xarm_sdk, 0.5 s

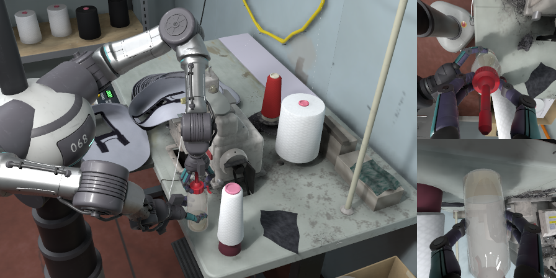R 312 136 60, 41 76 -50, -88 48 0, 43, tips 0 -28 95, 8 27 97, -8 26 97. L 315 137 136, 0 -1 -100, 75 66 0, 25, tips 0 18 95, 8 -19 96, -8 -17 96. Camera 644 -569 883, -31 73 -61, 92 39 0
right.set_servo_cartesian([312.4, 136.4, 59.8, -179.8, 60.1, -118.2])
right.set_gripper_position(443)
right.move_thumb(0.0, -28.1, 95.3)
right.move_index(7.6, 26.6, 96.8)
right.move_middle(-7.6, 26.5, 96.9)
left.set_servo_cartesian([315.2, 137.4, 136.0, -179.8, 0.3, 131.4])
left.set_gripper_position(252)
left.move_thumb(0.0, 18.3, 95.3)
left.move_index(7.6, -18.8, 96.4)
left.move_middle(-7.6, -16.5, 96.0)

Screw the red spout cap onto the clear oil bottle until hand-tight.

right.set_servo_cartesian([312.1, 136.5, 59.9, -179.9, 60.0, -117.8])
right.set_gripper_position(481)
right.move_thumb(0.0, -31.1, 95.2)
right.move_index(7.6, 27.7, 96.9)
right.move_middle(-7.6, 27.6, 96.9)
left.set_servo_cartesian([315.2, 137.6, 135.7, -179.9, 0.3, 130.9])
left.set_gripper_position(285)
left.move_thumb(0.0, 20.5, 94.7)
left.move_index(7.6, -20.1, 96.4)
left.move_middle(-7.6, -18.6, 96.7)
